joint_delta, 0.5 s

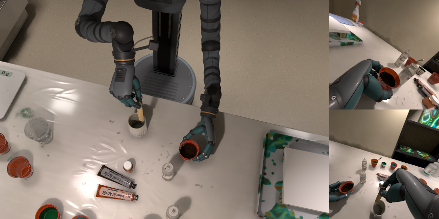R joints 74 4 -47 84 33 -92 67, 559 62 989, 10 37 -92, 99 -13 5, 0, tips 15 41 124, 17 53 125, 6 44 63, -10 41 57, -22 41 52. L joints 14 12 9 89 24 -36 58, 601 252 793, 69 -57 -44, -64 -77 0, 53, tips 16 -13 124, 21 -82 125, 4 -79 126, -12 -76 122, -28 -78 110. Torso joints 633. Camera 937 224 1798, -42 -9 -90, -24 97 2

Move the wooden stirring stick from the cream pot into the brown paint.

R537434434380559683416501t502511496i501489496m500501499r500502499l500500500 L501500500500500498500485t500490499i500507500m500504499r500500500l500500500
